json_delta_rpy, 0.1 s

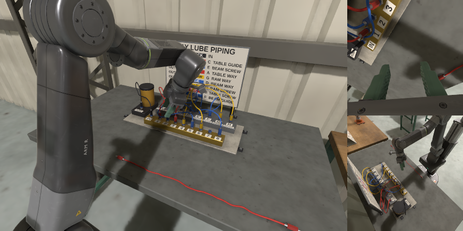R 574 36 978, 2 45 -89, -72 -61 -32, 44. Base. Camera 27 -307 1356, 74 42 -53, 49 -87 0

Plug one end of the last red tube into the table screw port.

{"arm": {"position": {"x": -14.6, "y": 7.0, "z": -4.1}, "rotation": {"roll": 2.0, "pitch": 2.6, "yaw": -2.4}, "grip": 0.41}}
